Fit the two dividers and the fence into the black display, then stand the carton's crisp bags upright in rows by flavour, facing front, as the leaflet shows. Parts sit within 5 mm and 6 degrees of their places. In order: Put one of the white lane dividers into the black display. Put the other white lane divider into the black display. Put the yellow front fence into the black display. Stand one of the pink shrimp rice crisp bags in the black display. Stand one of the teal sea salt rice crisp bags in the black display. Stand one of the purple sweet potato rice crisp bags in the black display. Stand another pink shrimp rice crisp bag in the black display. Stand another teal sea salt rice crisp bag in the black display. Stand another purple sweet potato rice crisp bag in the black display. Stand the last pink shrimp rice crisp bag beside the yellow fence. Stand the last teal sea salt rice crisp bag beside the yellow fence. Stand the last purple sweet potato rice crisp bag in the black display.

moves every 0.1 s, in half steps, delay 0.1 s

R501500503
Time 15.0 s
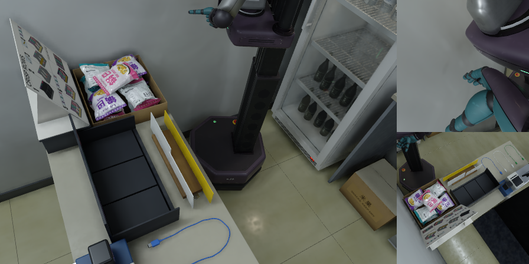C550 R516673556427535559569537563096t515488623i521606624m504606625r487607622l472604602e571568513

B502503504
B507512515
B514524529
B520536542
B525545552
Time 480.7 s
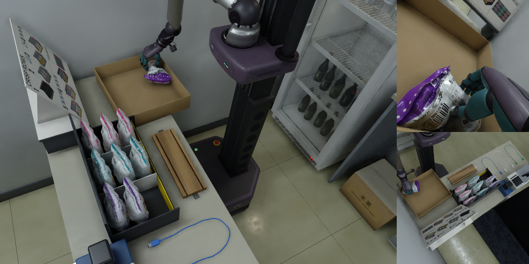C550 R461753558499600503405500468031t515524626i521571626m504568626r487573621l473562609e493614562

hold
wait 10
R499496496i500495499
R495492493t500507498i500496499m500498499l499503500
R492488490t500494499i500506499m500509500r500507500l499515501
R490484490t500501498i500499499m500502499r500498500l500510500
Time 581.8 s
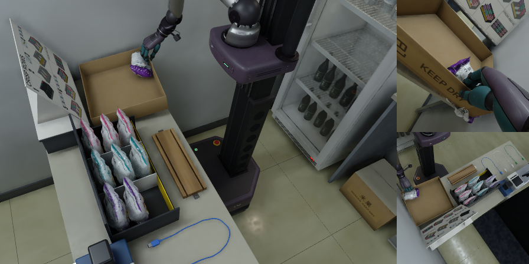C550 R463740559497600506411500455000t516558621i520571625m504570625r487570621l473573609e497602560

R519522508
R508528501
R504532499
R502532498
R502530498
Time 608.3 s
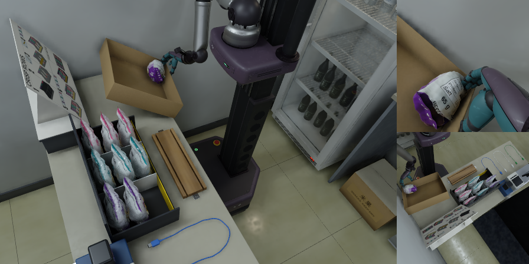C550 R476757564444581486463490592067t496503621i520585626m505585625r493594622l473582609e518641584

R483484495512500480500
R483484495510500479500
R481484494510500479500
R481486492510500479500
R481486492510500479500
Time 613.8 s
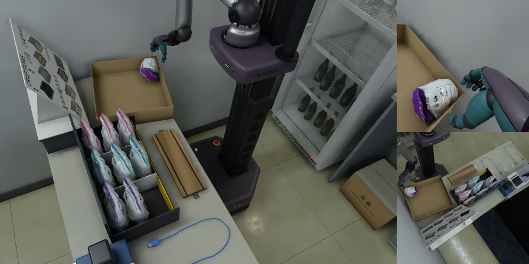C550 R469735561483599503437487576070t515505625i521589626m504589625r487590622l473589609e499604563

R531502508494504511500t500499500i500501500m500501500r500501500l500501500e537516541
R560504515486508522500t500498500i500502500m500502500r500502500l500502500
R586508520478512531500l500502499
R590512520475514534500t500498500i500502500m500502500l500503499
R580524517475514536500
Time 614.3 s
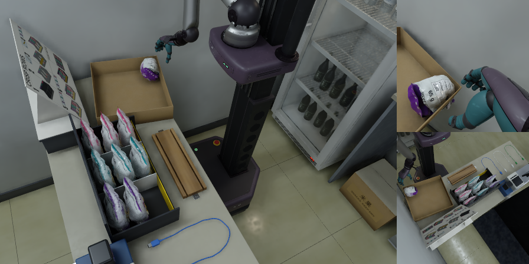C550 R474736562476597499440486579072t515503625i521590626m504590625r487591622l472591609e508608572

R565536512475514536500t500498500m500502500r500501500l499504498e589582567
R546554506475514536500i500501500m500501500e550596548
R528568505475514534500m500501500r500502500l500502499e527610531
R512584500473514534500i500501500e509624520
R504594501473514534500t500499500i500501500m500501500
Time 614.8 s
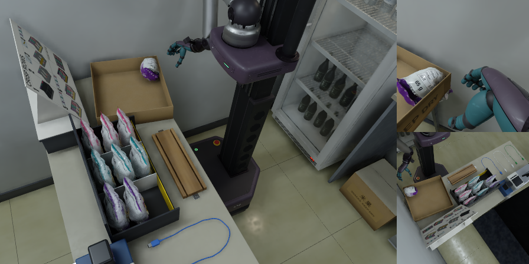C550 R488744565449585485454487588076t515501625i521592626m504592625r487593622l473591608e524626586

R498598500475514534500e496640497
R496598499475516534500t500499500i500501500m500501500r500501500l499504499e498636489
R494598497475516534500m500501500e500636480
R494596497476516532500e503630472
R496584497480512529500e507612471
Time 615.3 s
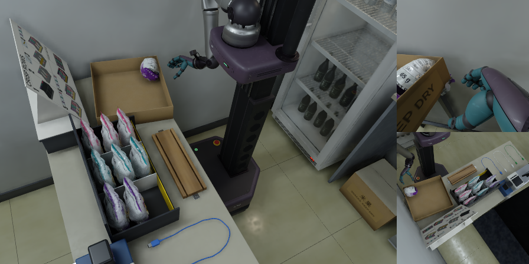C550 R487764565427565477466495594079t515500625i521593626m504593625r487594622l472595607e525655586

R496566497484510521500
R498540498490506512500
R498518500
R500506500500502502500
hold
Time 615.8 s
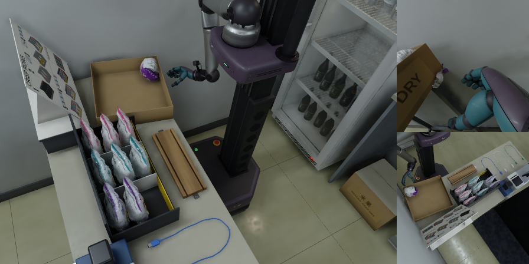C550 R486777565417550476472501596079t515500625i521593626m504594625r487594622l472596607e527672581

hold
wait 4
R498500500
hold
hold
hold
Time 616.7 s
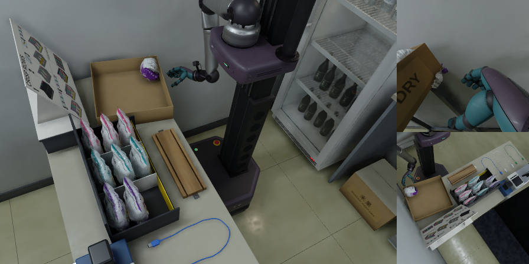C550 R485777565417550476473500596079t515500625i521593626m504594625r487594622l472596607e528673581

R500500498
R500506498e500508500
R500518498e500520500
R500534498e500536500
R500548498e500550498
R500560498e501558496
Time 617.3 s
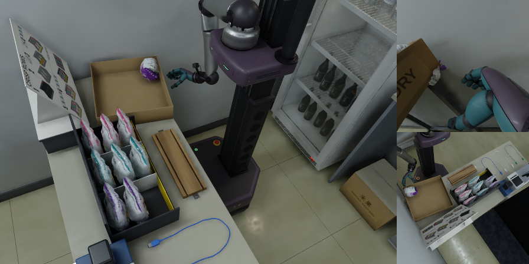C550 R485781565417550476473500596079t515500625i521593626m504594625r487594622l472596607e527676581

R500558498e500556498
R502556498e500556498
R502552500e500552500
R500552500e500552500
R500550500e500550500
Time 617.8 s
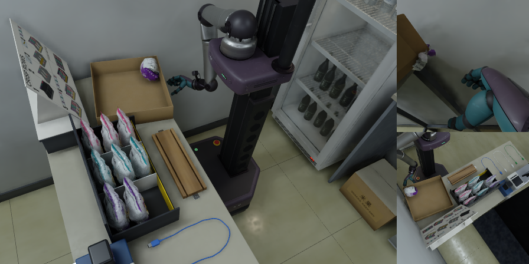C550 R485793565417550476473500596079t515500625i521593626m504594625r487594622l472596607e528688580

R500546498e500548502
R500550498e500550500
R500548500e500550500
R500550500e500550500
R500550500e500550500
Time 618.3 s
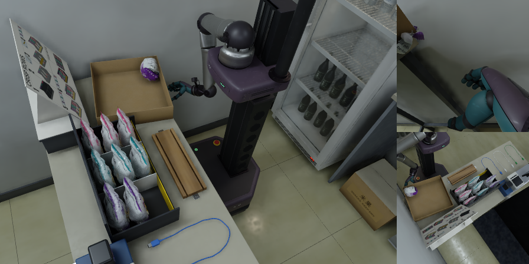C550 R485804565417550476473500596079t515500625i521593626m504594625r487594622l472596607e528699580

R500544498e500546502
R500534498e499536506
hold
hold
hold
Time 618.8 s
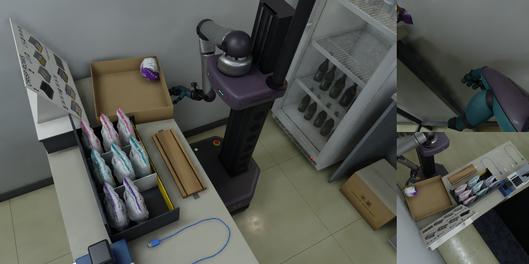C550 R485812565417550476473500596079t515500625i521593626m504594625r487594622l472596607e527708581

hold
hold
Re481502492
Re464502485
Re451502479
R489494496499500508500e459506480
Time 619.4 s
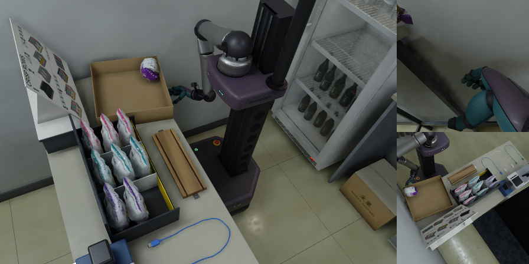C550 R485812565417550476473500596079t515500625i521593626m504594625r487594622l472596607e525708580

R469486490495500517500
R458480486493500525500
R455478488493500527500
R467484490494500519500
hold
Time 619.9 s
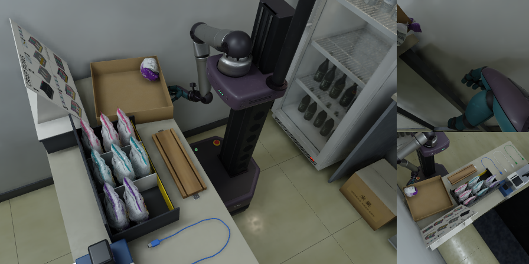C550 R478808564411537475473500596079t515500625i521593626m504594625r487594622l472596607e520710577

R492496497499500504500
hold
hold
R504498499m500499500l500502499
R518490501504500491500t500504500i500496500m500495500r500496500l500499501
R532480504506500479500t500510500i500490500m500489500r500490500l500493503
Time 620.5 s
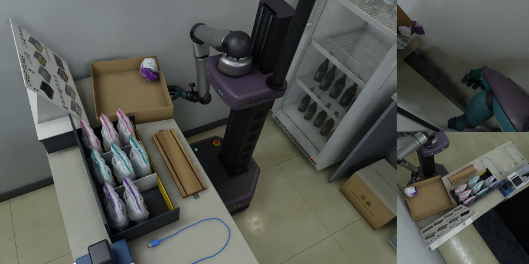C550 R477807563410534474473500596079t515500625i521593626m504594625r487594622l472596607e520711577

R544472506507500471500t500508500i500494500m500498500r500494500l500493503
R546470506508500469500t500507500m500498500r500494500l500492502
R542474504509500471500t500502500i500497500m500495500r500496500
R534478504508500477500t500503500i500496500m500495500l500496500
R522486502t500503500m500495500r500495500l500496500
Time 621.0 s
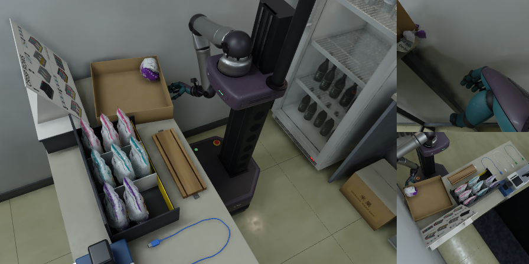C550 R485803564418552477473500596062t515509625i521586626m504587625r487585622l472587610e517700580

Rt500503500i500496500m500496500l500496500
R502498498500500498500t500503500i500496500
Rt501508499i500496499
Rt501522497i500489499m500494499
Rt500505500i500497500m500498500
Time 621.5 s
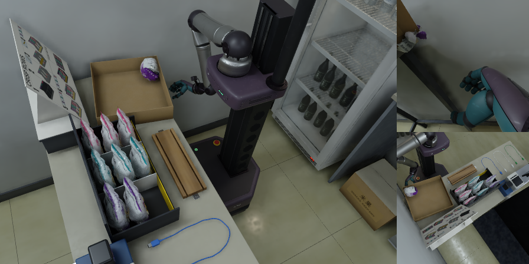C550 R488802565421557478473500596052t515513625i521580626m504580625r487580622l472582609e516697581

R500496500t499495500i500502500m500501500
R502486500t499488501e502486500
R502472498i500504500e502472500
R502456498e502458500
R500444498e500446502
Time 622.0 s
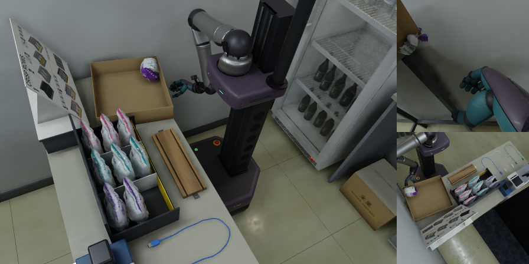C550 R488799565421557478473500596049t515515624i521579625m504579625r487580622l472582609e516694581

R500438500e500438502
R500438500e500438502
R500440498e500440502
R500446498e500448500
R500448498e500450500
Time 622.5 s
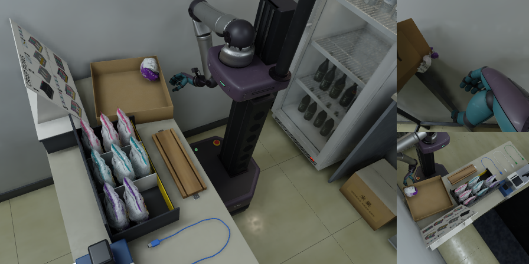C550 R488787565421557478473500596050t515515624i521579625m504580625r487580622l472582609e516682581

R500450498e500450500
R500448498e500448500
R500448498e500448500
R500448498e500448500
R500450500e500450500
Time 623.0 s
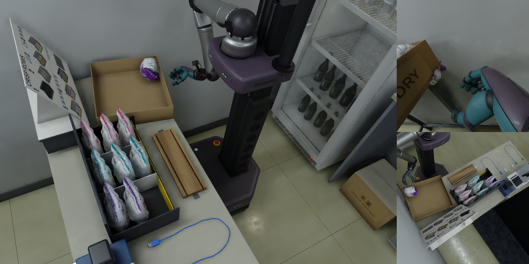C550 R488777565421557478473500596050t515515624i521579625m504580625r487580622l472582609e516671581

R500454500e500454500
R500464498e502462498
R502478498
hold
hold
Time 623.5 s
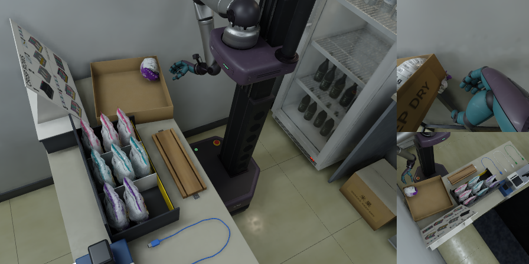C550 R488767565421557478473500596050t515515624i521579625m504580625r487580622l472582609e517662581

hold
R498478500509488496500t500501500i500499500m500499500r500498500l500499500
R498460500516476491500m500500501r500497500l500498500
R496446501523466488500t501508500i500497500m500498500
R496442499525464486500t500502500m500497500r500498500l500498500
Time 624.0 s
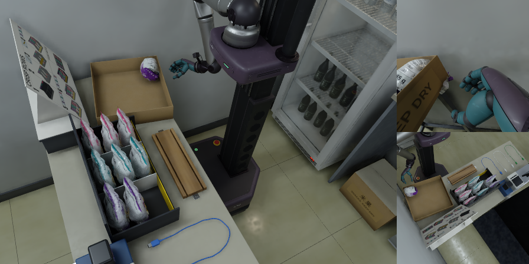C550 R488764565424560476468497595049t515515624i521579625m504579625r487579622l472581609e514658581

R496442499527462487500t501510499i500495500m500497499
R496442499527462487500t500499500i500498500m500497500r500498500l500498500
R498442500527462487500t500505500i500497500l500498500
R498440500527462487500t500497500i501500500m500501500r500498500l500497500
R496440499527462485500i500499500m500499500
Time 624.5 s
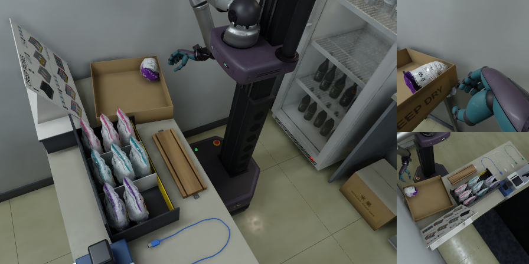C550 R488752565439573469442485580039t515521624i521574625m504575625r488576622l472578609e504643577

R496442499525462486500t500499500r500498499l500498500
R494444499525462486500t500506500i500497500m500498500
R494446499525464486500t500502500i500498500m500497500r500498500l500498500
R491452496527464487500t500509498i500495499m500497499
R487458496527464487500t500499500i500499500m500497500r500498500l500498500
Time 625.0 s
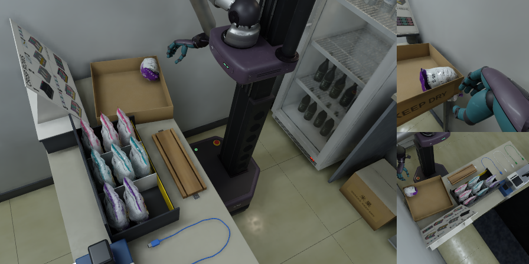C550 R487741565456585470420479557034t515524624i521572625m504574625r488574621l472576609e494627568

R483470495527462485500t500504500i500498500m500499500
R478478496527462485500t500497502i500501501m500498501r500498500l500498500
R474488495525462484500t500505500i500497500m500499500
R469494492525462486500t500498500i500501500m500501500r500498500
R465500492525462486500i500499500m500499500l500499500
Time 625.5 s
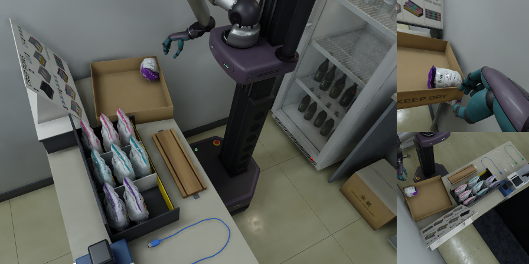C550 R484735564474594478406480528029t515526624i521570625m504571625r488571622l472573609e486616556

R465504492527462487500t500497500m500498500r500498500l500499500
R465506492527464487500r500499500
R465506492527464487500t500499500m499500500r500499500l500498500
R463506493527464487500t500506499i500496499m500499499r500499500
R465506492527464487500t500502500i500498500m500498500
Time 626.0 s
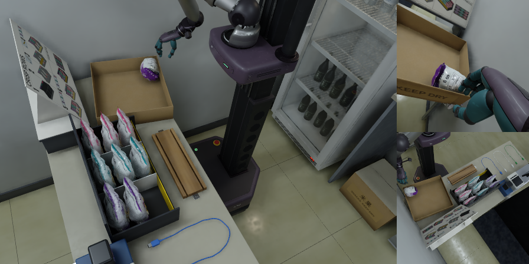C550 R477736563488599491401488498029t515525624i521569625m504569625r488569622l472572609e479613543

R469506492525466486500t500508499i500495499r500499500
R475504493520472489500t501516496i500491498m500495499
R485502495512482492500t500498501i500501500m500500501
Rm500501500
hold
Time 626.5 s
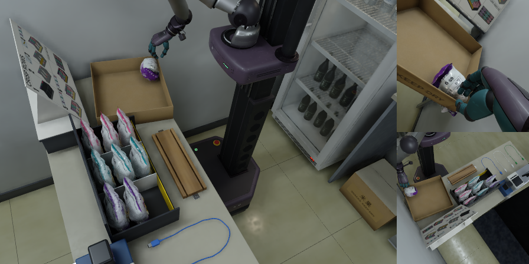C550 R470738563498600506403499474011t516537622i521561624m504565625r488568622l472570609e474612531

hold
hold
hold
hold
hold
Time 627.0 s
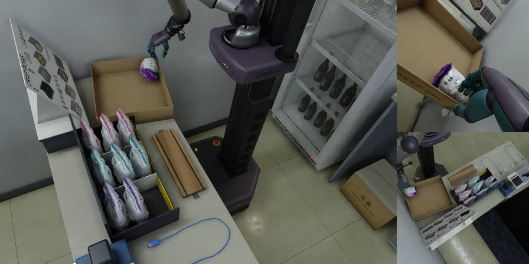C550 R470738563498600506404500473026t515527625i521567625m504568625r488568622l472570609e474612530

R504498499
hold
hold
hold
hold
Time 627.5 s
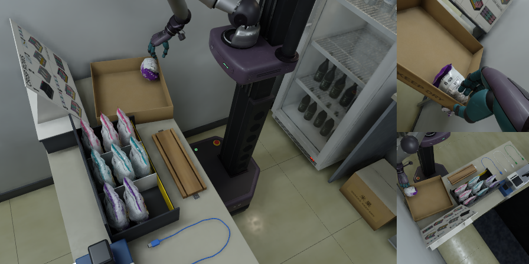C550 R470738563498600506404500473026t515527625i521567625m504568625r488568622l472570609e474612531

R502514511
R500530520
R500540520
R499538514
R503534507
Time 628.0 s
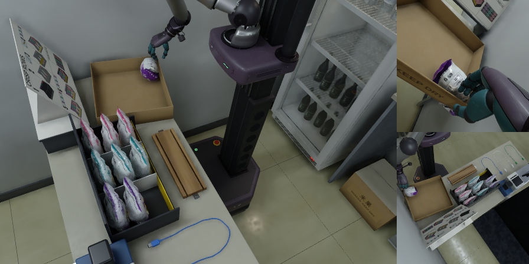C550 R470742565499600506404500473026t515527625i521567625m504568625r488568622l472570609e474616533

R502530500e491534502
R502522498e494524501
R502512498m500500501
hold
Rt500506500i500496501m500497501r500495500l500495500
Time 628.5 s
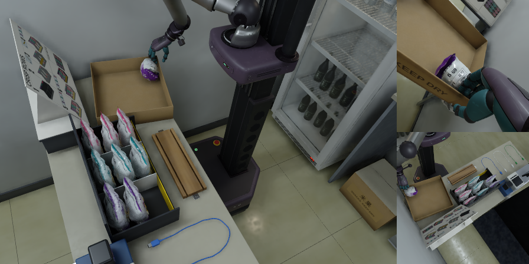C550 R470747566498600506404500473025t515526625i521567625m504567625r488568622l472570609e473621535

Rm500496501
Ri500495500m500496500r500495500l500495500
Rt500505499i500493499m500495500r500495500l500494500
Rt500505500i500493500m500501500r500495500l500494500
Ri500499500r500495500l500494500
